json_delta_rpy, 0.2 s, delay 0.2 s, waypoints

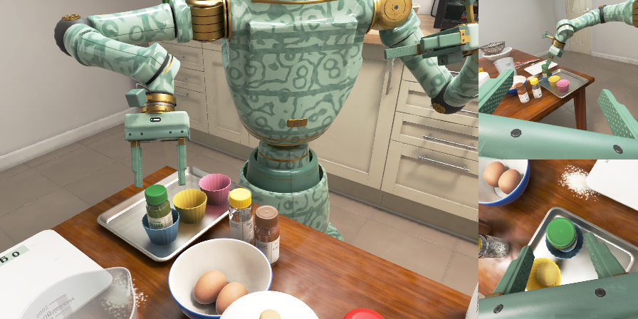R 537 -354 117, 57 -3 -82, -5 -100 0, 66. L 396 156 291, 12 -99 -7, -93 -8 -36, 110. Camera 1115 -265 470, -87 9 -49, 11 99 -3

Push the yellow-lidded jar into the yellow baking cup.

{"right": {"position": {"x": 0.6, "y": 107.5, "z": 38.1}, "rotation": {"roll": 0.3, "pitch": 6.0, "yaw": 5.2}, "grip": 0.73}, "left": {"position": {"x": 0.2, "y": 0.2, "z": -0.3}}}
